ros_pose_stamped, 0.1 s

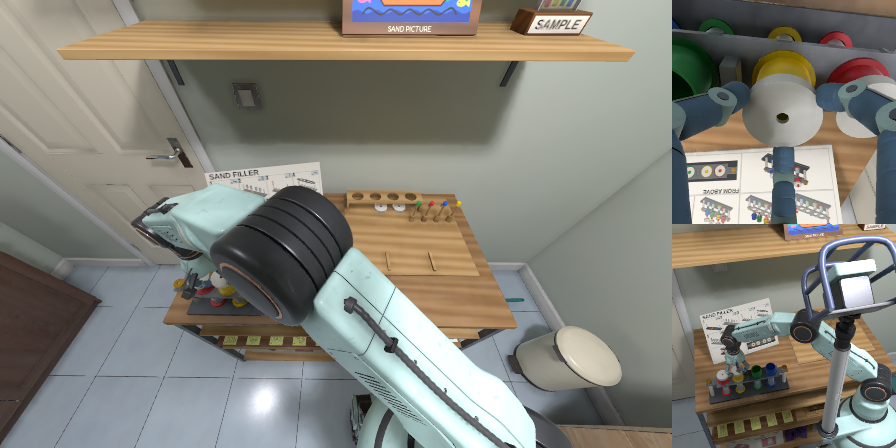R 338 534 193, 6 0 -100, 43 90 3, 52, tips 0 -35 147, 29 17 146, -30 17 146. Base. Head 0 50. Camera 45 210 768, 64 0 -76, 0 -100 0
pose: {position: {x: 0.3378, y: 0.5342, z: 0.1927}, orientation: {x: 0.219, y: 0.975, z: 0.007, w: 0.032}}
gripper: {position: 0.0525}
thumb: {thumb_x: 0.0000, thumb_y: -0.0351, thumb_z: 0.1467}
index: {index_x: 0.0286, index_y: 0.0168, index_z: 0.1463}
middle: {middle_x: -0.0300, middle_y: 0.0169, middle_z: 0.1463}
base: {forward: 0.0000, left: 0.0000, turn_left: 0.000}
head: {pan: 0.000, tilt: 0.871}

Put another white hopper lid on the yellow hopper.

pose: {position: {x: 0.3371, y: 0.5342, z: 0.1868}, orientation: {x: 0.219, y: 0.975, z: 0.011, w: 0.045}}
gripper: {position: 0.0377}
thumb: {thumb_x: 0.0000, thumb_y: -0.0295, thumb_z: 0.1454}
index: {index_x: 0.0226, index_y: 0.0133, index_z: 0.1447}
middle: {middle_x: -0.0230, middle_y: 0.0130, middle_z: 0.1446}
base: {forward: -0.0001, left: 0.0002, turn_left: 0.000}
head: {pan: -0.003, tilt: 0.870}
